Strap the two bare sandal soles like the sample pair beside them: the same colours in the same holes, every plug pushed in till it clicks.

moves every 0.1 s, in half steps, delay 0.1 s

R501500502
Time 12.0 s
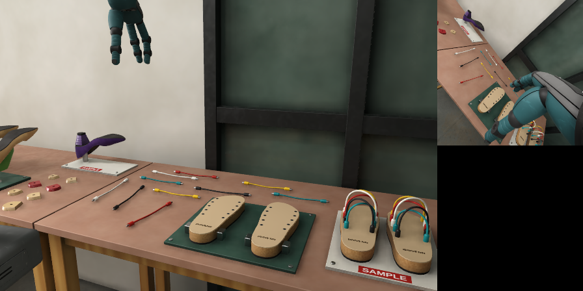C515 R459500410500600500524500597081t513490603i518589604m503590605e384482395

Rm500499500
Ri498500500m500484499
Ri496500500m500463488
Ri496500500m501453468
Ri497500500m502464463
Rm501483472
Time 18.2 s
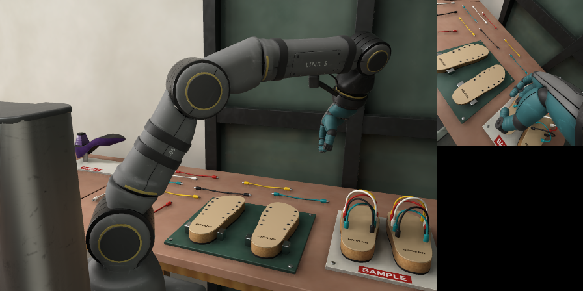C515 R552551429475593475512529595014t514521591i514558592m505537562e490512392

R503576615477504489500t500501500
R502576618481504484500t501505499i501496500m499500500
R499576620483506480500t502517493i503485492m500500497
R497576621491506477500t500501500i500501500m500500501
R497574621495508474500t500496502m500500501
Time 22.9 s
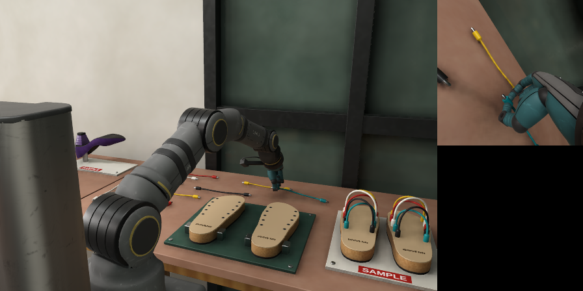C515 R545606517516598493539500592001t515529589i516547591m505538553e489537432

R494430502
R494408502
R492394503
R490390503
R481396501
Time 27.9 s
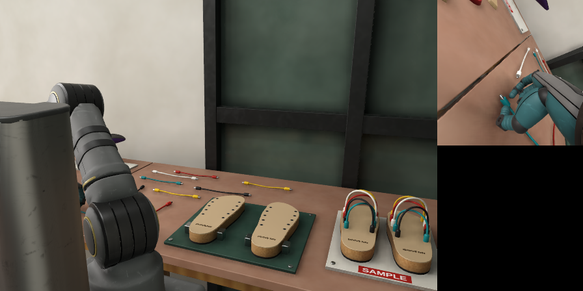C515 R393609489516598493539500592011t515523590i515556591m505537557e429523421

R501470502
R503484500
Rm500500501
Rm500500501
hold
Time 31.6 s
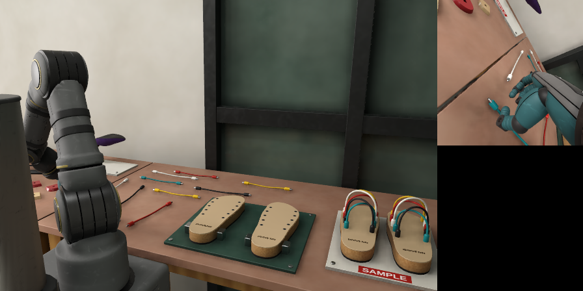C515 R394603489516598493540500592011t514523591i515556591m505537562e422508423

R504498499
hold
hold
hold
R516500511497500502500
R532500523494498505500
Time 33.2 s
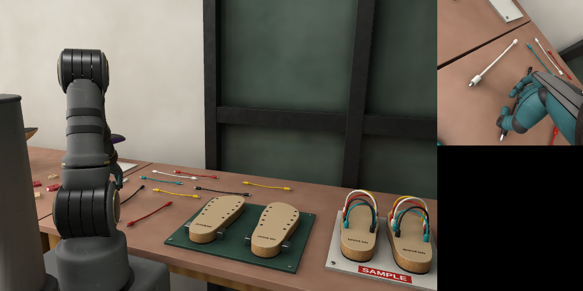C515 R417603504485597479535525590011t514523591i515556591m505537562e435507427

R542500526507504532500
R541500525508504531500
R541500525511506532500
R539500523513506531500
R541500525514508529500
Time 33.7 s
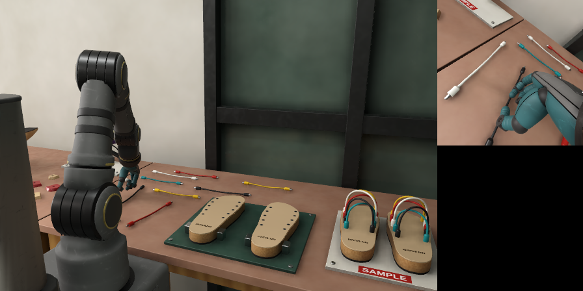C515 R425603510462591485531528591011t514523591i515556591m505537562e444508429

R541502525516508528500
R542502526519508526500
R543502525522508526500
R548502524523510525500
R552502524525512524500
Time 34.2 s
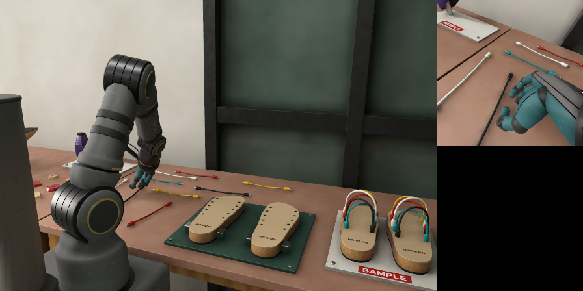C515 R433603516443582499531523592011t514523591i515556591m505537562e460513430

R558502524528512524500
R561500525529514523500
R564500523533514521500
R561500519533514518500
R553500515528512514500
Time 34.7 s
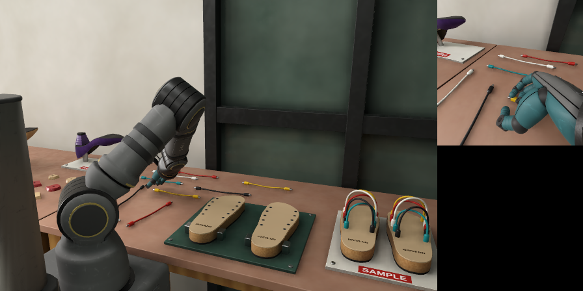C515 R444603522432571519536511592011t514523591i515556591m505537562e481525425

R542498509523510511500
R524500505
hold
hold
hold
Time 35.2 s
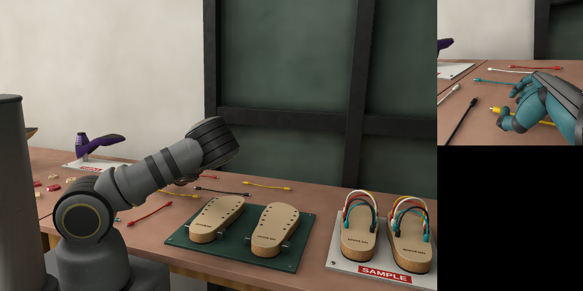C515 R452603525428562533542500591011t514523591i515556591m505537562e495541417

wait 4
R499500498
hold
hold
hold
R486512508500498500500
R473524515500496500500
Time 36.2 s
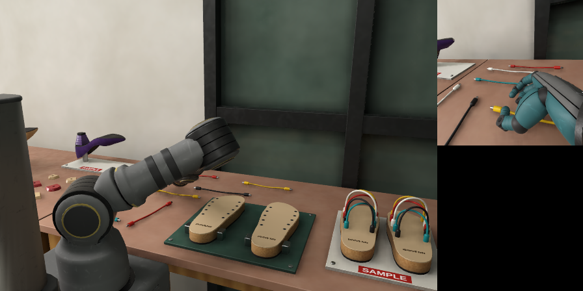C515 R451604525428562533542500591011t514523591i515556591m505537562e495541418

R467534519
R472536516500496500500t500503500i500498500
R480532510t500505500i500495500
R489526506
Ri500495500
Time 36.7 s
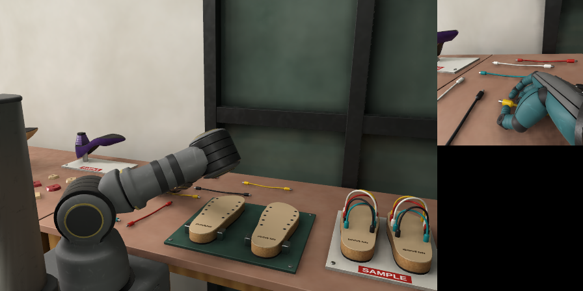C515 R445610527427562531539500592007t514526591i515553591m505537562e496547423

R498508501i500495500
Rt500501500i500495500
Rt500502500i500501500
Rt500501500i500501500
Rt501506497i502492496m499500500
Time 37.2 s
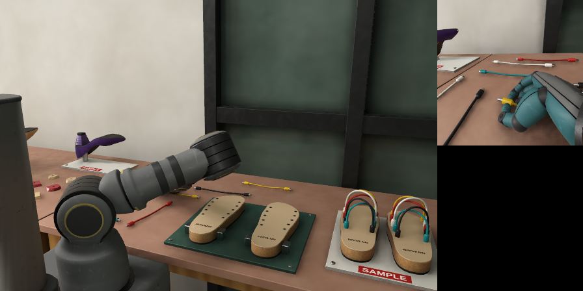C515 R445611528428562531539500592003t515528591i515550592m505537561e496549423

Rt501514492i503484491m500500498
R498502501t502519487i504480486m500500497
R500486500
R500470500t503519488i504481487m500500497
R500452500t503518489i504483488
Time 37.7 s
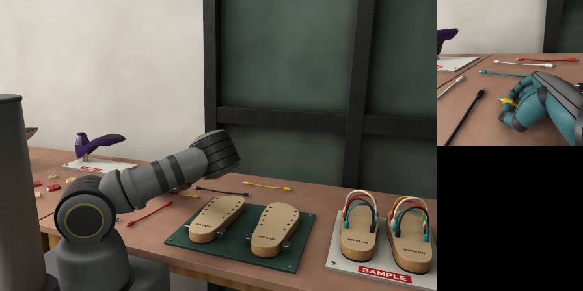C515 R445609528428562531539500592000t515530590i516547591m505537558e495547423

R499450498t502514492i503485491m500500497
R499464498t501510495i502489494
R502482499t501509495m500500498
Ri502490494m500500498
Rm500500498
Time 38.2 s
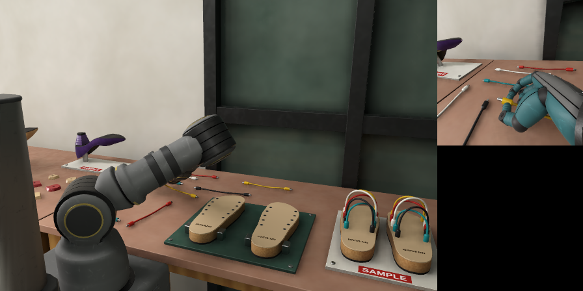C515 R445603527428562531539500592000t515529590i517547592m505537555e493541422

hold
hold
Ri502490495m500501499
R502488499500500497500t502512493i503488493
R504470499500498493500t502513493
R510440497500496483500i503487492
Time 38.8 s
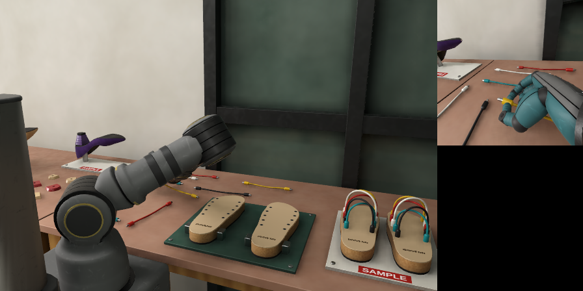C515 R445602527428562531539500592001t515529590i515547592m505538553e492538422

R515408494499492476500
R528398484499490466500
R545406474499490461500
R566430459498490457500t502514492i503486491
R587452446497488452500t502517490i503484489
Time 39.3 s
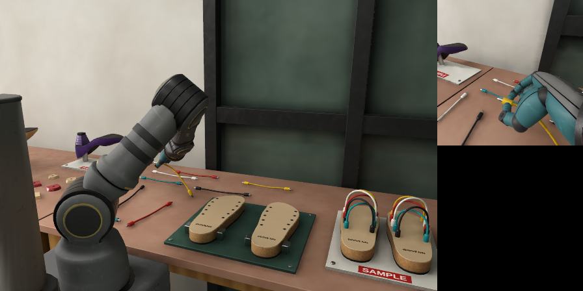C515 R452584524442577527533492594001t515529590i516547592m505538553e474516415

R598470438498486450500t502520488i504482487
R603476434498486450500t503522485i505480484
R603480434498488450500t504524483i505478482
R603484434499488448500t505526481i506477480
R603490434499486448500e476488461
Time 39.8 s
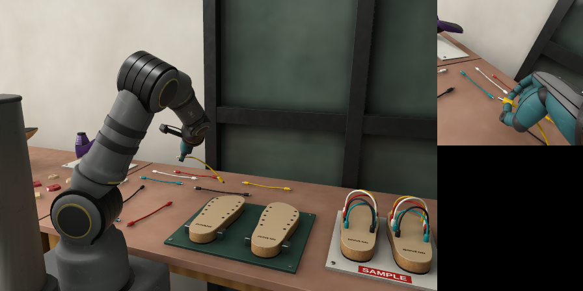C515 R472578512469592523520483596000t514530590i516546591m505538553e467510406

R603496434498486450500t505524482i506478481e484494462
R603500434498486450500t504521486i505481485m500500499
R603502434498488450500t503517489i504484489m500501498
R605504433498488450500t502513493i503488493
R602504432499488451500t502512493m501500500
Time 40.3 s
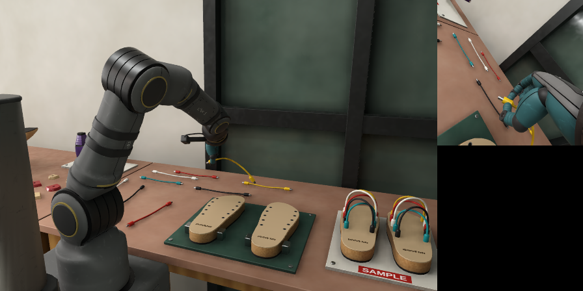C515 R496577498504598521503479598000t514530590i516546591m505538552e464509396

R602504432498490457500m500499501
R605502433498492464500
R601504438497494470500
R591510445498496474500
R572520457499498468500
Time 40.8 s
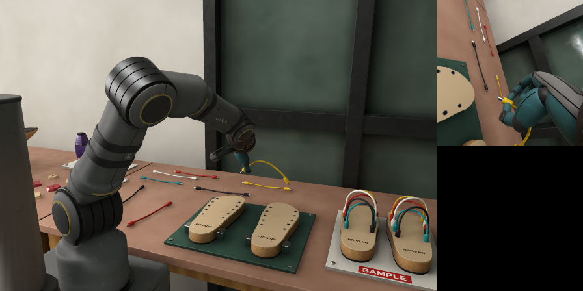C515 R520577483533592522489481597000t514529590i516546592m505538552e469513386

R550532470500500456500
R533540483498502444500
R522546489498502437500
R518548491497500438500
R515548494497500445500
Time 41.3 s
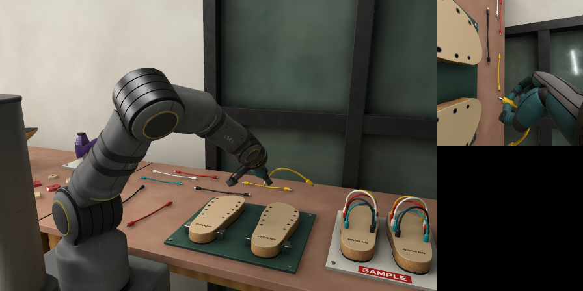C515 R532584477562576522483486598000t514529590i516546592m505538552e472517382

R509544496499500458500
R506538498499500476500
R502526499e520514503
Re512508499
hold
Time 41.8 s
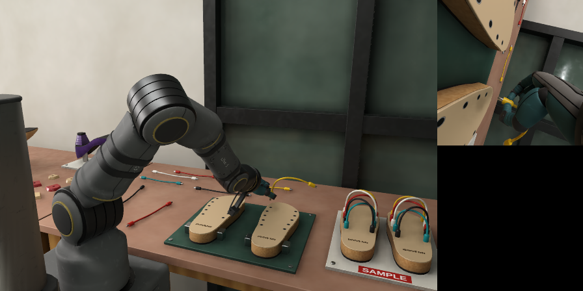C515 R535593475581555521479493598000t514529590i516546592m505538552e477520384

hold
hold
hold
R501500502
hold
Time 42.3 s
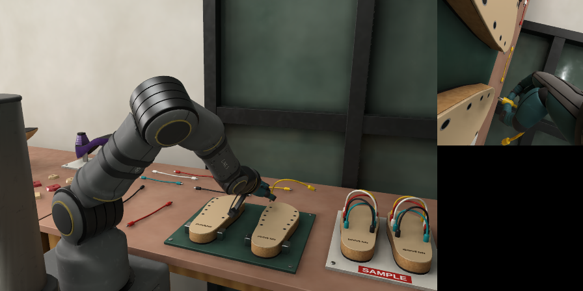C515 R535593475581555521479493598000t514529590i516546592m505538552e477520384

hold
R500500500
hold
hold
hold
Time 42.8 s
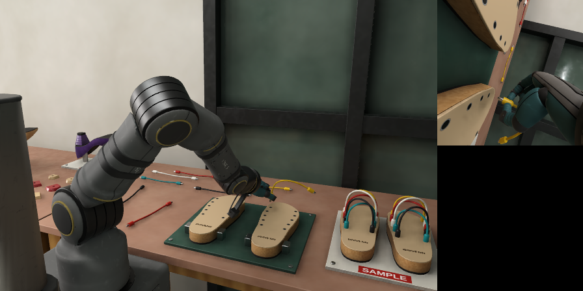C515 R535593475581555521479493598000t514529590i516546592m505538552e477520384

hold
hold
R501506502501500492500
R501514502501500484500
R498520501503500480500
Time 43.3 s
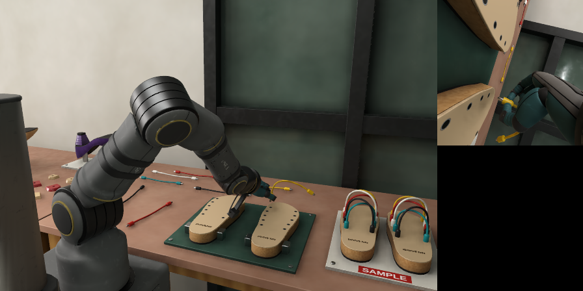C515 R535593475582553521479493598000t514529590i516546592m505538552e478520384

R498520501503500480500
R499518498
R500516500
R500514500
R500512500
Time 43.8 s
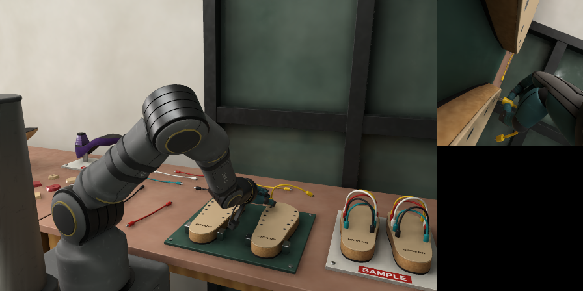C515 R535597475587544522479493597000t514529590i516546592m505538552e482523385

R500510500
Rt503516491i503486491m500500501
Rt503518488i504483488
Rt504521487i504481486
Rt505523484i505479483
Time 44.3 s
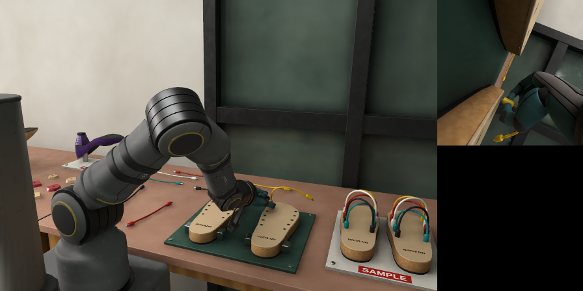C515 R535598475587544522479493597000t514529590i516546592m505538553e482524385

Rt505525482i506478481
Rt506526480i506477479
hold
R500506497
R500508497
